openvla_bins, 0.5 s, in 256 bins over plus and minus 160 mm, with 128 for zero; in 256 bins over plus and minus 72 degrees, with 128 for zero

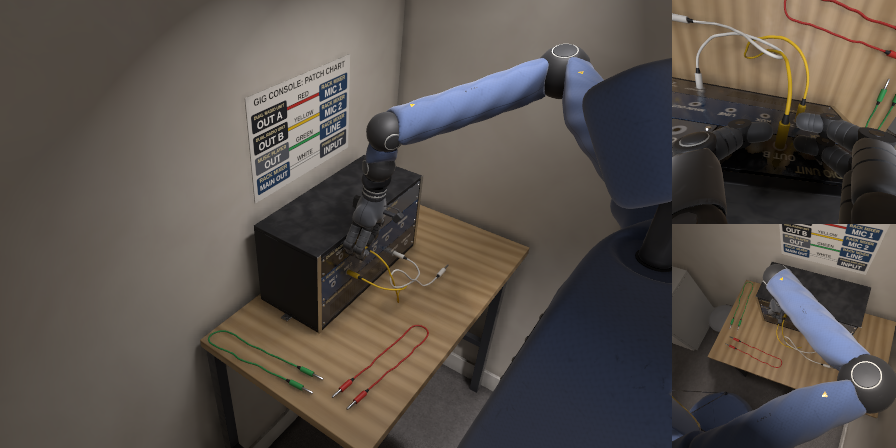R 74 66 1446, -10 77 62, -51 50 -70, 25, tips 0 -25 158, 15 23 160, -15 23 160. Base. Camera 1861, 1 -82 -58

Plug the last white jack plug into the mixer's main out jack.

149 100 101 134 130 136 41 128 128 128 128 128 128 128 128 128 128 128 128
